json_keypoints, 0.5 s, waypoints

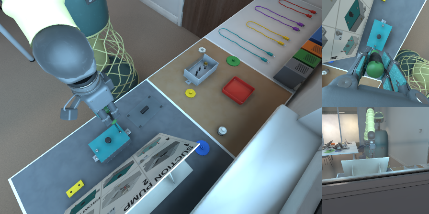R 709 -388 220, 0 -1 -100, -99 11 0, 31. Camera 960 -454 645, -28 37 -89, 80 60 -1
{"arm": {"points": [708.9, -386.6, 340.0, 734.5, -390.8, 220.2, 684.2, -385.1, 219.9]}}

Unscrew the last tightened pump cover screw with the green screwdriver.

{"arm": {"points": [709.8, -388.5, 334.8, 722.0, -371.7, 214.8, 699.1, -406.0, 214.8]}}
